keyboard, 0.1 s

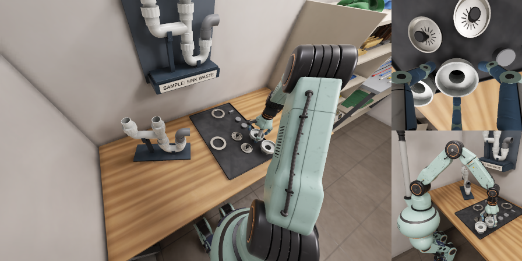R 369 653 503, 0 100 -1, 39 1 92, 92, tips 0 -54 146, 47 27 147, -47 27 147. Base. Camera 708, 0 78 63, 100 0 0

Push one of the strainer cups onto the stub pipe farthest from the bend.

> x11
